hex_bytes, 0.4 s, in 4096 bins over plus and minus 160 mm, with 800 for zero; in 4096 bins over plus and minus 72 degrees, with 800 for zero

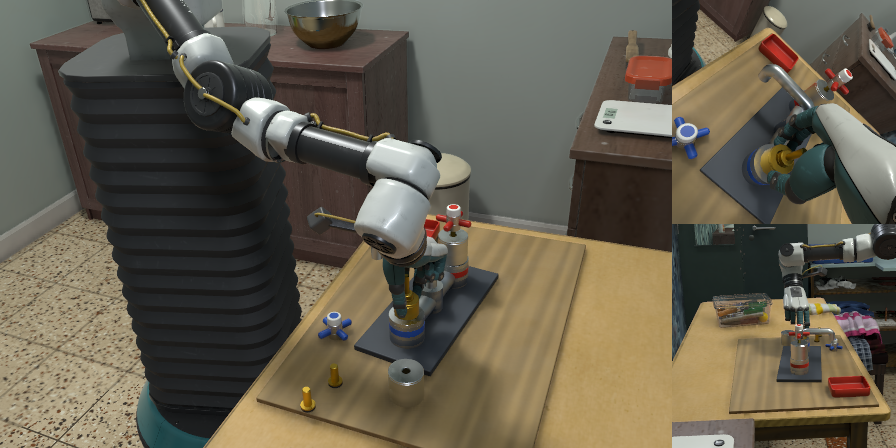R 62 592 797, 0 100 0, 35 0 94, 28, tips 15 25 124, 24 68 125, 5 69 125, -10 43 56, -22 42 51. Base. Camera 682, -3 50 87, 100 7 0

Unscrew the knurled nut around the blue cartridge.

7F18018058028058E098E7F364C88381F8FE8367FC90D84C8017F880F800800800800800800
